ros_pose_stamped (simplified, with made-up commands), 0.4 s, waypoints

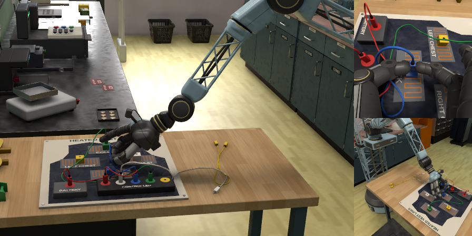R 1029 -59 929, 79 -8 -60, -7 -100 3, 6, tips 0 -16 157, 30 94 177, 0 13 160, -30 94 177. Base. Camera 1180 1562 1701, -20 -91 -36, -98 20 4
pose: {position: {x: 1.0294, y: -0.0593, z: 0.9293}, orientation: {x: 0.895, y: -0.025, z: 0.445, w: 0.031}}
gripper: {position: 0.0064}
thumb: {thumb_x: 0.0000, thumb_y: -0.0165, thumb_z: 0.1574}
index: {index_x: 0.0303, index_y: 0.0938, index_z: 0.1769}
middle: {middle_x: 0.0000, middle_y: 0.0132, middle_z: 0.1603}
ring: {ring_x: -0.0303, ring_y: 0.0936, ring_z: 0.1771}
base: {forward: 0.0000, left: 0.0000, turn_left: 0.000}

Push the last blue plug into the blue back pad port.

pose: {position: {x: 1.0298, y: -0.0597, z: 0.9201}, orientation: {x: 0.894, y: -0.025, z: 0.446, w: 0.031}}
gripper: {position: 0.0000}
thumb: {thumb_x: 0.0000, thumb_y: -0.0105, thumb_z: 0.1543}
index: {index_x: 0.0303, index_y: 0.0940, index_z: 0.1768}
middle: {middle_x: 0.0000, middle_y: 0.0040, middle_z: 0.1556}
ring: {ring_x: -0.0303, ring_y: 0.0940, ring_z: 0.1769}
